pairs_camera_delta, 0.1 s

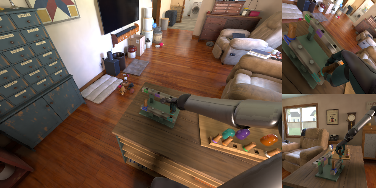R 209 110 732, 0 73 68, 15 -67 72, 18, tips 16 33 123, 23 65 125, 6 66 125, -10 43 56, -22 42 51. Base. Camera 735, 0 -73 -69

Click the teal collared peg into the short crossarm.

position x=+1 y=+2 z=+1 rotation rx=+0.5 ry=-0.2 rz=+0.2 grip=-15 thumb thumb_x=+3 thumb_y=+29 thumb_z=-13 index index_x=-2 index_y=-15 index_z=-5 middle middle_x=+0 middle_y=-16 middle_z=-7 ring ring_x=+0 ring_y=+0 ring_z=+0 little little_x=+1 little_y=-1 little_z=+1 | base forward=+0 left=+0 turn_left=+0.0
